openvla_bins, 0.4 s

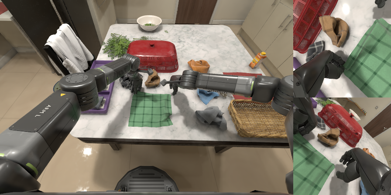R 152 -42 746, 0 58 82, -8 -81 58, 31, tips 15 24 124, 21 70 125, 4 70 125, -13 71 122, -28 73 109. L -66 -30 795, -18 89 42, -32 35 -88, 0, tips 14 -51 120, 25 -53 125, 3 -55 125, -13 -49 122, -28 -51 109. Base. Head 0 52. Camera 641, 0 -60 -80

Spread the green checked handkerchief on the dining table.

128 125 123 127 128 128 90 128 128 128 128 128 128 128 128 128 128 128 128 128 128 128 128 128 128 128 128 128 0 128 128 128 128 128 128 128 128 128 128 128 128 128 128 128 128 128 128 128 128
